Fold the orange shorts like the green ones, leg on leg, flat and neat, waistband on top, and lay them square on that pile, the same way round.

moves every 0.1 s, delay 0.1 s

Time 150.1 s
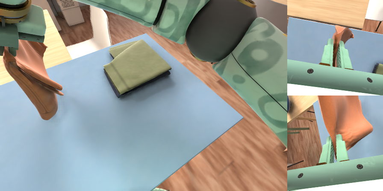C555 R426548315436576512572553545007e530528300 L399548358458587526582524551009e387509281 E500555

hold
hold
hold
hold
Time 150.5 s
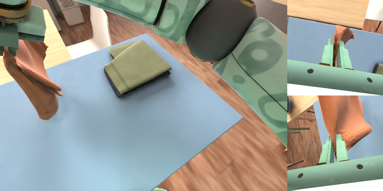C555 R426548315436576512572553545007e530528300 L399548358458587526582524551009e387509281 E500555

hold
hold
hold
hold
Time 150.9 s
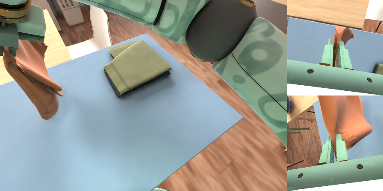C555 R426548315436576512572553545007e530528300 L399548358458587526582524551009e387509281 E500555

hold
hold
hold
hold
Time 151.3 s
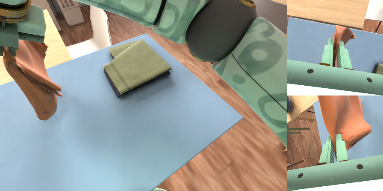C555 R426548315436576512572553545007e530528300 L399548358458587526582524551009e387509281 E500555

hold
hold
hold
hold
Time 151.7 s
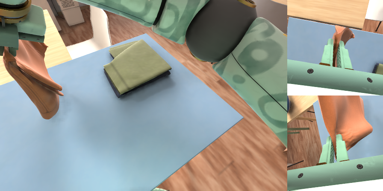C555 R426548315436576512572553545007e530528300 L399548358458587526582524551009e387509281 E500555

hold
hold
hold
hold
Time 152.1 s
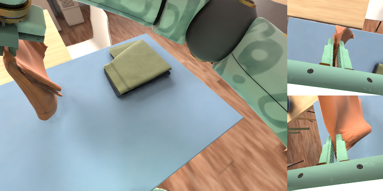C555 R426548315436576512572553545007e530528300 L399548358458587526582524551009e387509281 E500555

hold
hold
hold
hold
